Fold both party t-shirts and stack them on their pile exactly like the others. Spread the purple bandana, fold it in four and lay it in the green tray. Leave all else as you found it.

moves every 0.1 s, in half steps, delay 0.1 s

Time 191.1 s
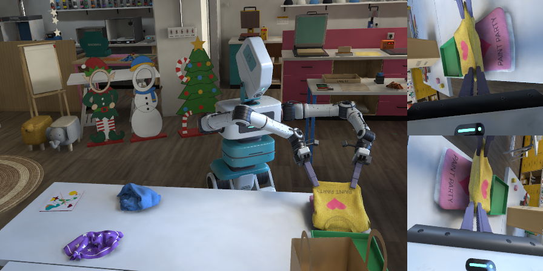C521 R622717632526567431489431429008e541637659 L660717626461569439511569571008e688661742

R503528525496500499500e517534498 L503528525494500501500
R502528524494500501500e517542495 L503528525494500501500
R502526524493500502500e518548496 L502526524494500501500
R502528524492500501500e517550498 L503526522492500501500
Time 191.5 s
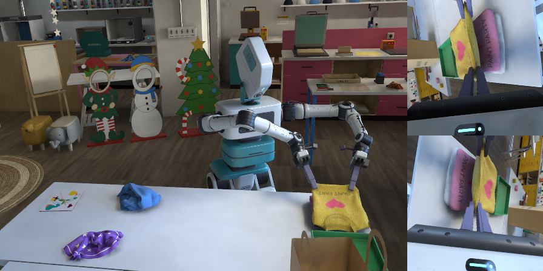C521 R622723638525565428489428431008e545644659 L660723632461566436511572569008e689664748

R501526521493500499500e516548500 L503526522492500501500
R502522520494500501500e513546500 L501524518494500501500
R502518514494500501500e509534502 L500518513497500500500
R501514508e508524503 L501514508497500500500
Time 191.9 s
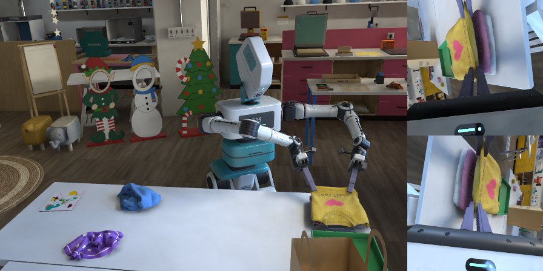C521 R623729642525561425490424435008e548654659 L661729636460562433510576565008e689667754

R499506504e501516498 L501506506
Re500508497
hold
R500502500
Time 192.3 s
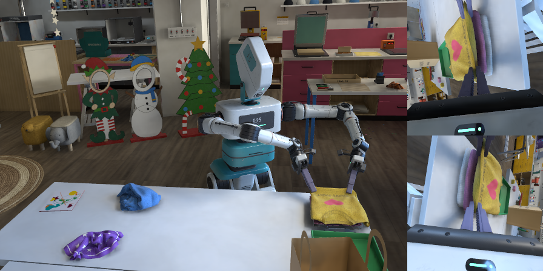C521 R623730644525560424490423436008e549658659 L661730638460561432510577563008e689667756

hold
hold
R499502504 L502502504
R499504507500500500520e502510501 L502504507500502500520
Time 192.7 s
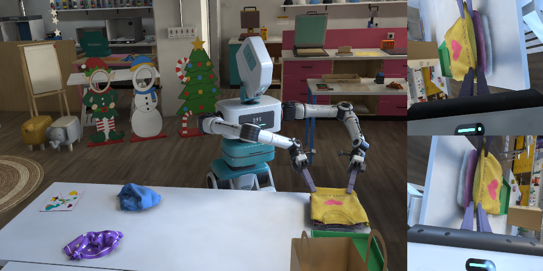C521 R623731644525560424490424436008e549658659 L661731638460562432510577564008e689667755

R501502506e500510500
Re500504500 L500500503500500500500
R500498500
hold
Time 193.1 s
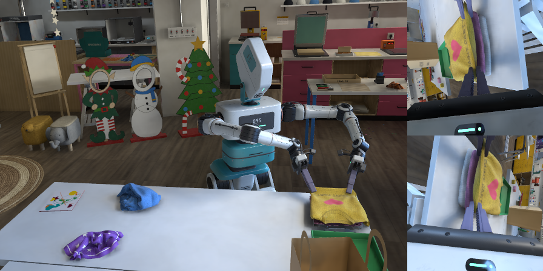C521 R623731645525560424490423436014e549660659 L661731638460561432510577563017e689668757

hold
hold
L500506500
hold
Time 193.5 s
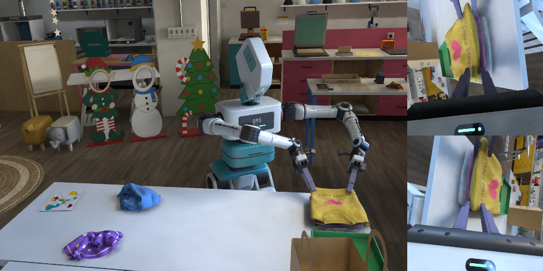C521 R623731645525560424490423436028e549660659 L661731639460561432510577563028e689668757

hold
R502500501
R503498510503500500500 L501502508506500499500
R502494520508500499500 L502498520508500499500
R503486528516500500500 L503486528514500498500e503482510
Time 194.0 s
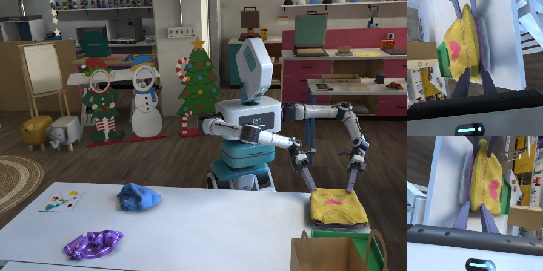C521 R623731646525561425490425435028e549660659 L661731640460563434510575565028e689668757

R505478532521500496500 L504478534522500497500e498476509
R505470529525500497500 L504468531525500497500e498474499
R503460522528500497500 L503460522527500495500
R501452511524500496500 L501452508525500497500
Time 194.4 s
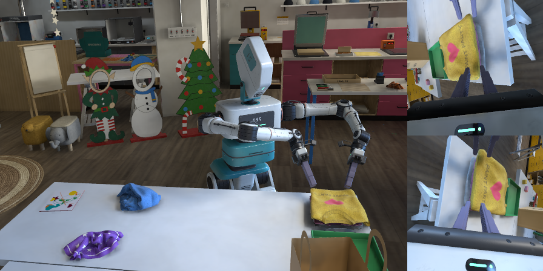C521 R624725653526573436488437423028e546657657 L662725647462574445512563576028e690664759

R500450500521500496500 L501450498522500497500
R499450492520500498500 L499450494521500496500
R497452490520500498500 L499450489519500495500
R494456488518500496500 L498452483518500494500e488460450
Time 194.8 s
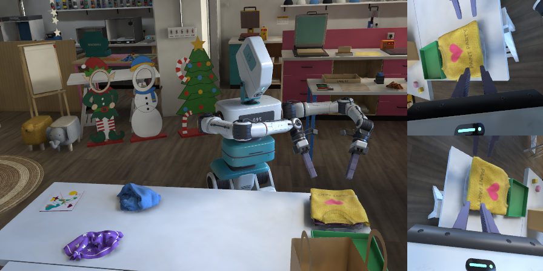C521 R624714652528581449487451414028e539653652 L662714647464583458513549586028e689658752

R491458483517500498500 L498454476515498491500e485460448
R488460480514500498500 L498456470512498491500
R486464479514500498500 L496460466512498491500
R482470478514500498500 L496466464512498491500
